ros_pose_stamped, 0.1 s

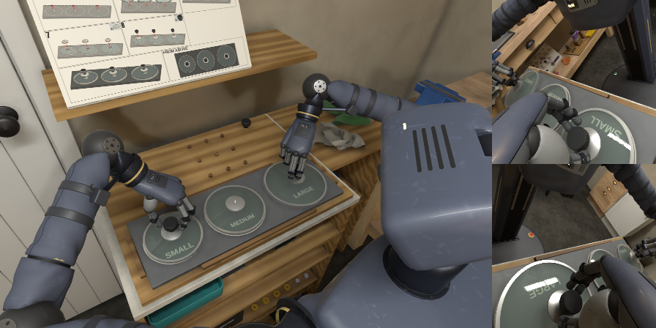R 434 -177 86, 0 1 -100, -55 83 1, 37, tips 15 21 125, 24 72 126, 6 73 126, -10 40 66, -22 39 59. L 443 193 89, -6 2 -100, 52 85 -2, 35, tips 16 -21 124, 24 -72 126, 5 -71 125, -10 -42 57, -22 -42 52. Base. Camera 11 306 671, 59 -43 -68, -54 -84 5
right_pose: {position: {x: 0.4337, y: -0.1766, z: 0.0858}, orientation: {x: -0.290, y: 0.957, z: 0.003, w: 0.001}}
right_gripper: {position: 0.0368}
right_thumb: {thumb_x: 0.0150, thumb_y: 0.0208, thumb_z: 0.1247}
right_index: {index_x: 0.0241, index_y: 0.0722, index_z: 0.1256}
right_middle: {middle_x: 0.0064, middle_y: 0.0730, middle_z: 0.1258}
right_ring: {ring_x: -0.0100, ring_y: 0.0399, ring_z: 0.0661}
right_little: {little_x: -0.0216, little_y: 0.0394, little_z: 0.0592}
left_pose: {position: {x: 0.4429, y: 0.1932, z: 0.0887}, orientation: {x: -0.272, y: -0.962, z: 0.000, w: 0.031}}
left_gripper: {position: 0.0352}
left_thumb: {thumb_x: 0.0158, thumb_y: -0.0215, thumb_z: 0.1245}
left_index: {index_x: 0.0243, index_y: -0.0723, index_z: 0.1255}
left_middle: {middle_x: 0.0053, middle_y: -0.0711, middle_z: 0.1247}
left_ring: {ring_x: -0.0104, ring_y: -0.0424, ring_z: 0.0571}
left_little: {little_x: -0.0224, little_y: -0.0421, little_z: 0.0525}
base: {forward: 0.0000, left: 0.0000, turn_left: 0.000}

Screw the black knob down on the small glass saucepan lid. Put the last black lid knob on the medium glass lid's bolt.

right_pose: {position: {x: 0.4340, y: -0.1764, z: 0.0857}, orientation: {x: -0.289, y: 0.957, z: 0.001, w: 0.001}}
right_thumb: {thumb_x: 0.0148, thumb_y: 0.0209, thumb_z: 0.1247}
right_little: {little_x: -0.0216, little_y: 0.0395, little_z: 0.0593}
left_pose: {position: {x: 0.4432, y: 0.1936, z: 0.0885}, orientation: {x: -0.271, y: -0.962, z: 0.000, w: 0.031}}
left_gripper: {position: 0.0354}
left_thumb: {thumb_x: 0.0151, thumb_y: -0.0214, thumb_z: 0.1245}
left_index: {index_x: 0.0243, index_y: -0.0716, index_z: 0.1254}
left_middle: {middle_x: 0.0063, middle_y: -0.0720, middle_z: 0.1258}
left_ring: {ring_x: -0.0104, ring_y: -0.0414, ring_z: 0.0623}
left_little: {little_x: -0.0218, little_y: -0.0402, little_z: 0.0562}
